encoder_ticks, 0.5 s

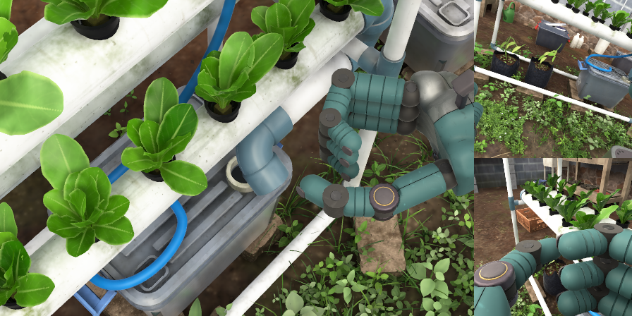R joints 113 70 -9 113 -91 -102 69, 87 -634 765, 90 -43 -9, -43 -90 1, 0, tips 0 -2 231, 37 18 173, 0 20 174, -37 18 173. L joints 25 116 -5 30 60 86 -39, 647 -56 547, -1 -100 -7, -93 -2 37, 202, tips 0 120 232, 37 -117 234, 0 -117 234, -37 -117 234. Torso joints 93. Camera 443 -404 1607, -33 -34 -88, -69 72 -2
3332,2842,1946,3329,1015,885,2833,0,0,-2,231,37,18,173,0,20,174,-37,18,173,2336,3370,1989,2384,2734,3024,1609,202,0,120,232,37,-117,234,0,-117,234,-37,-117,234,93

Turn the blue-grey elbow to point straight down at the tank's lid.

3368,2911,1984,3378,1203,932,2833,0,0,-1,231,37,18,173,0,19,173,-37,18,173,2336,3370,1989,2383,2734,3024,1609,202,0,120,232,37,-117,234,0,-117,234,-37,-117,234,93
